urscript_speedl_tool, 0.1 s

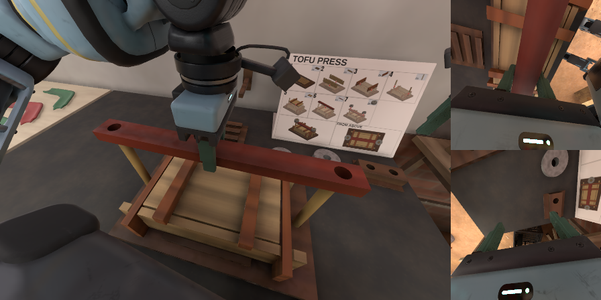R 392 194 199, -1 100 -1, 30 1 96, 95. L -19 197 182, -1 100 -1, -25 -1 -97, 42. Base. Head 22 46. Camera 418, 0 72 69, 100 0 0

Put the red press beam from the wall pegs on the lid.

speedl(in_tool([0.000, 0.000, 0.000, 0.00, 0.00, 0.00]), a=5) # right
rq_move(36) # right
speedl(in_tool([0.011, -0.001, 0.010, 0.00, 0.00, 0.00]), a=5) # left
rq_move(181) # left
set_base([0.000, 0.000, 0.00])
set_head([0.00, 0.00])
